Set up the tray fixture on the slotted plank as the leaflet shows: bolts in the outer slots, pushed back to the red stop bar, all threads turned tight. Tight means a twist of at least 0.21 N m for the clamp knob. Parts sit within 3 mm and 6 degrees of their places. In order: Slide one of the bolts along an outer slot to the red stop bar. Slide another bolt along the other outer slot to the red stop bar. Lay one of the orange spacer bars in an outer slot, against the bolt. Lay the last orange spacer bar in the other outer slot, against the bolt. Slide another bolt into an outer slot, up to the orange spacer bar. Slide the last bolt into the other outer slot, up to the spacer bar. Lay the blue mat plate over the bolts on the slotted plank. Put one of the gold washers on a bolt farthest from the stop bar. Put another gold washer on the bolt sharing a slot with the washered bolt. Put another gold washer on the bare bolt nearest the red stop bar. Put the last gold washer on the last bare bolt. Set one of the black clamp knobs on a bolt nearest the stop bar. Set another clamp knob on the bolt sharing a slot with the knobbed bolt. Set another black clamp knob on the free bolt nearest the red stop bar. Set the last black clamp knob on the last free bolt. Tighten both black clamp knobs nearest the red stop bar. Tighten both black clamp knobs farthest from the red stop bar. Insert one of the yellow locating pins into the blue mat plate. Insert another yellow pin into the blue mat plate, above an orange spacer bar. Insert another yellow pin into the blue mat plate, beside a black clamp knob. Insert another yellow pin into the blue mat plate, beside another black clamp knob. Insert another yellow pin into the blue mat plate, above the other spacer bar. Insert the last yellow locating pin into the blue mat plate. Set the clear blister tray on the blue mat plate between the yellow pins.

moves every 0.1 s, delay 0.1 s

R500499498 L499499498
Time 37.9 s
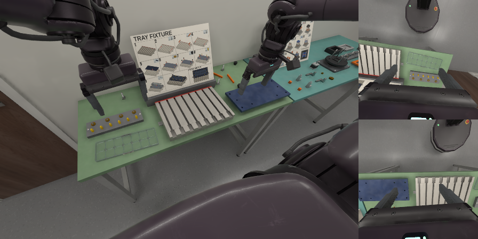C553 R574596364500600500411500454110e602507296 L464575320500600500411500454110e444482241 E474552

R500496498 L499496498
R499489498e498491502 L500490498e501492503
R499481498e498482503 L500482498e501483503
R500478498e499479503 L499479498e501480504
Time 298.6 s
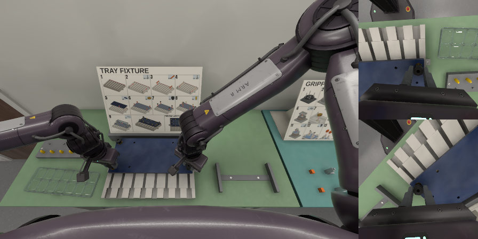C554 R513649300500600500419500559026e562523307 L434649300500600499401500513026e378554261 E500554

R501500499500549500500 L501499499500550500500
R501500499500558500500 L501499499500557500500
R501500499501559501500 L501499499501558500500e500497501
R501500499501558500500 L501499499501559500500
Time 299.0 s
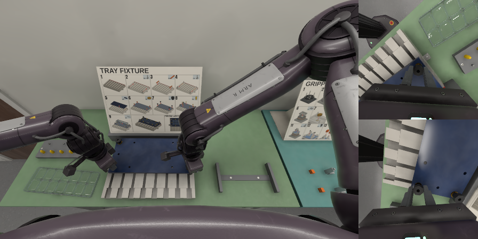C554 R513650300500600500488500599026e568531309 L434650299500600499442500581026e378553261 E500554

R501500499500558500500 L501499499500559500500
R501500500500558500500 L501499499500558500500
R501500500500558500500e509515501 L501499500500558500500e501497504
R501500499500559500500 L501499500500558500500
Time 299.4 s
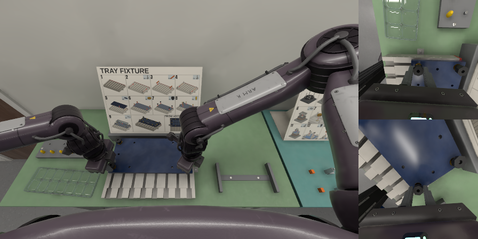C554 R513649300500600499577501563026e573538310 L434650300500600499538501592026e378553262 E500554

R501500499501559500500 L501499500500559499500
R501500500500558499500e505514500 L501499500500559499500
R502500500500558499500 L501499499501558500500e501497502
R502500499500559500500 L501499499501558500500
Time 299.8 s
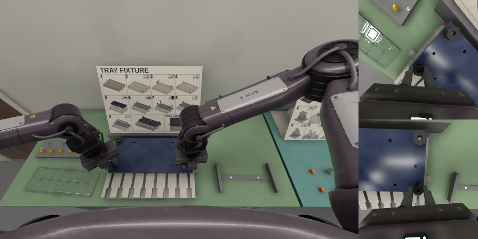C554 R513649300500600499600500490026e577544310 L434649300500600499592501538026e378552262 E500554

R502500499500559500500 L501499500500559499500
R502500499500558499500 L501499500500559499500
R502500499500558499500 L502499499501558499500e502496502
R502500499500558499500 L502499499501558500500
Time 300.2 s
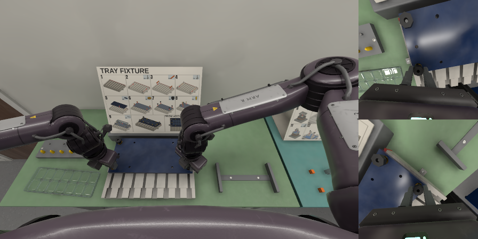C554 R513650300500600500554500416026e581551309 L434650300500600499587500452026e378551263 E500554

R502500499500558500500e500502500 L502499499500559500500
R502500499499558500500e497498500 L502499499500558499500
R501500499499557500510 L502499499500556499510
R501500498500546500508e499499501 L501499499500546499508
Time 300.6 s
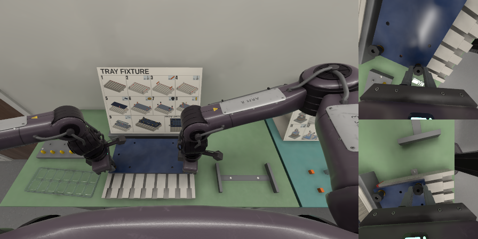C554 R513651300500600500469500405026e581555309 L434651300500600500518500402026e379550264 E500554

R501500499500533500500e495492502 L501499499500533499500
R501500499500517499500 L501499499500517500500
R500500499500505500500 L501499500500505500500
L501500499
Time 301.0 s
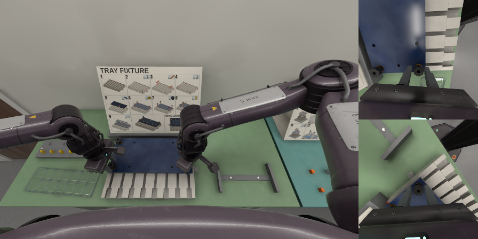C554 R513650300500600500441500419034e580552309 L434650300500600499487499401034e378550263 E500554

hold
hold
hold
hold
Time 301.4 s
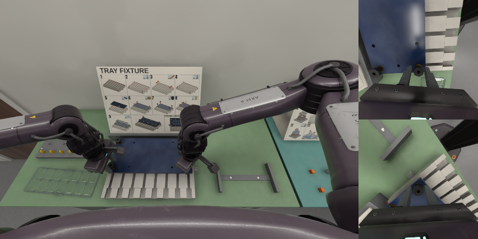C554 R513650300500600500441500419034e580552309 L434650300500600499487499401034e378550263 E500554

R501499499500475500500 L501499499500475500500
R501499499500450500500e494488502 L501499499500450501500
R501500499500443500500 L500499499500443501500
R501500499500442501500e494485501 L501499499500442500500
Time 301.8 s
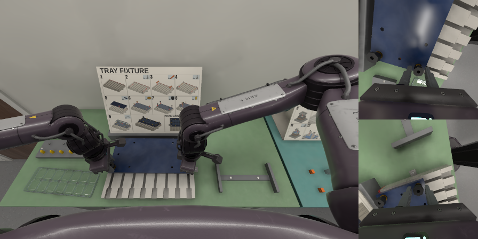C554 R513650300500600499508499400034e578548309 L434650300500600499555499416034e378551263 E500554

R501499499500441501500 L501499499500441500500
R501499499500442500500 L501499499500442501500e501501503
R501500499500442500500 L501499499500442501500
R501499499500441501500e492483500 L501499499501442501500
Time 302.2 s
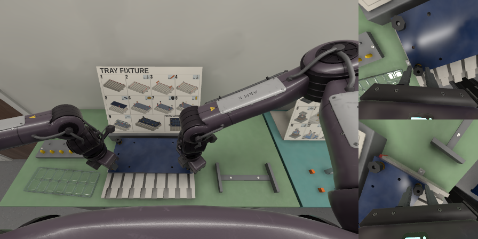C554 R513650300500600499576499436034e575541310 L434649300500600499598500480034e378551262 E500554

R501499499501442501500 L501499499501442501500
R501499499501442500500 L501499499500441500500
R501500498500442500500e488484499 L501500499500441500500
R501499499500442500500 L501500498500442500500
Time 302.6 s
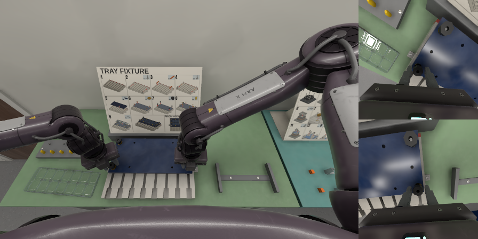C554 R513650300500600500598500519034e570534310 L434650300500600499577500564034e378553262 E500554

R501499500500441500500 L501499499500442500500e501499502
R501499499500441501500 L501499499500442501500
R502500499500442501500e487484496 L501499499500442501500
R502500499500442500500 L502499499500442500500
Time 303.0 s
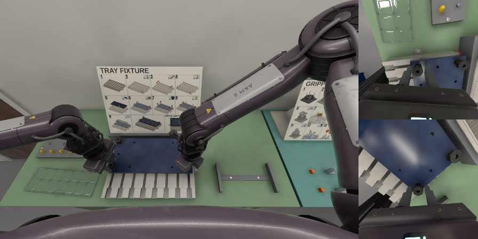C554 R513650300500600500546500589034e565527308 L434650299500600499499501600034e378553262 E500554

R501499498500442500500e491492498 L501499499500441500500
R500499499500442500500e496496499 L500499499500441501500
R501500499500442501500e500501500 L501499499500442501500
R501500499500444501466e500500500 L502499499500444500466
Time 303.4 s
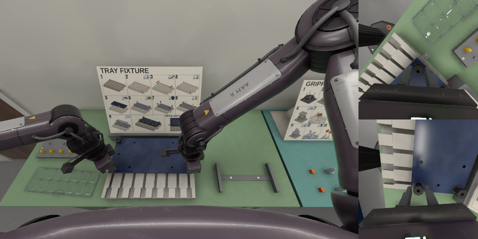C554 R513650300500600500459500591034e562524307 L434649300500600499421500561034e378554262 E500554

R501499499500454500500e502503501 L501499499500454500500
R501499499500467500500 L500500499500467500500
R501499499500483500500 L501500499500483500500
R501500499500494500500 L501499499500495500500
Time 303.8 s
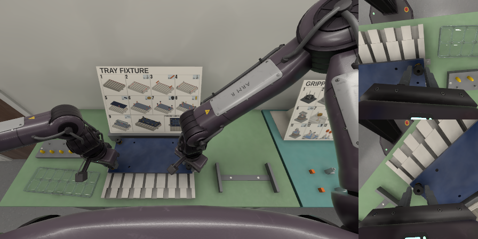C554 R513649300500600500419500559026e562524307 L434650300500600499401500514026e378554261 E500554

hold
hold
hold
hold
R501500499500525500500 L501499499500525500500
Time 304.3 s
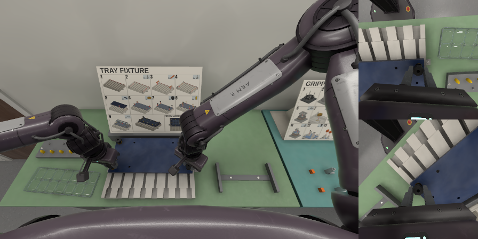C554 R513650300500600499419500558025e562524307 L434650300500600499401500513026e378554261 E500554

R501500499500550500500 L501499499500550500500
R501500499500558500500 L501499499500558500500e500496503
R501500499501558500500 L501499499501558500500
R500500499501559500500 L501499499501558500500
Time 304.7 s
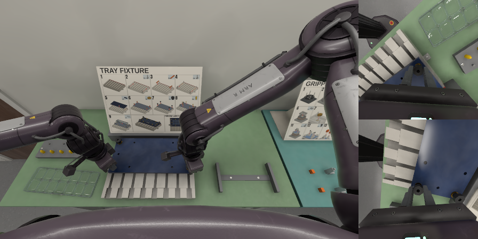C554 R513650300500600499488501599025e568531309 L434650300500600499443501582026e378553261 E500554

R501500499500558500500 L501499499500558500500
R501500500500558500500 L501499499500558500500e501498503
R501500500500559500500 L501499499500558500500
R501500500501559500500e507513501 L501499500500559500500
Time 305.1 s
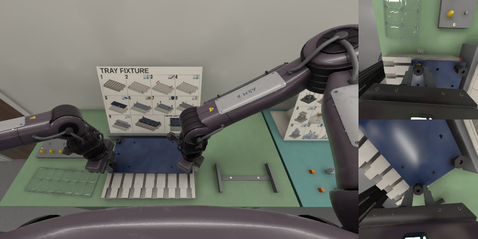C554 R513650300500600499570501571025e574539310 L434650299500600499527501596026e378553262 E500554

R501500500501558500500 L501499500500559500500
R501500500501558499500 L501499500501558499500
R502500500500559499500 L501499500501558499500
R502500500500559500500e506514499 L501499500501559499500e501497501
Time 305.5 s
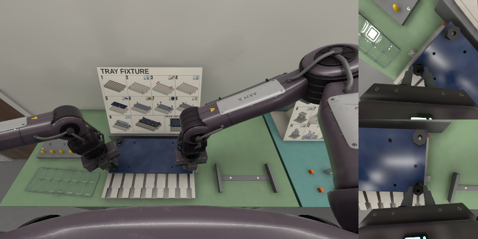C554 R513651300500600499599500490025e578546310 L434651300500600499592500538026e378553262 E500554

R502500500500558500500 L501499500500559500500
R502500499500558499500 L502499500500558500500
R502500499500558499500 L502499500501558499500
R502500499500558499500e503512499 L502499499501559499500
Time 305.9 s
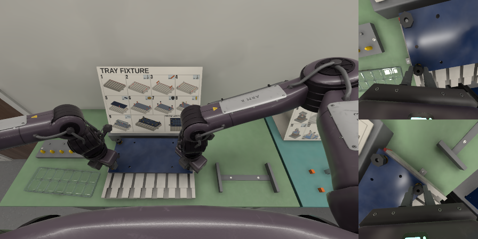C554 R513650300499600500554500416025e581552309 L434650300500600499587500452026e378551263 E500554

R502500499500558499500e499502500 L502499499501558499500e500496502
R502500499500559499500e496499501 L502499499500558499500
R502500498500557499510 L502499499500557499510
R502500498500546500509e499498501 L502499499500546500508
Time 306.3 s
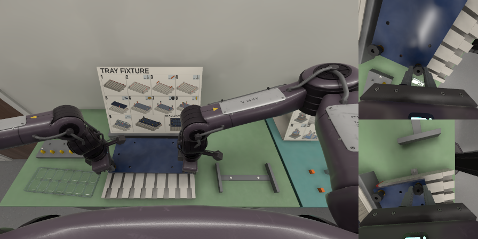C554 R513650300500600500469500405025e581555309 L434650300500600499518499402026e379550263 E500554

R502500498500532500500e497491502 L502499499500533500500
R502500498499517500500 L502499499500518499500
hold
L500499498500500500500
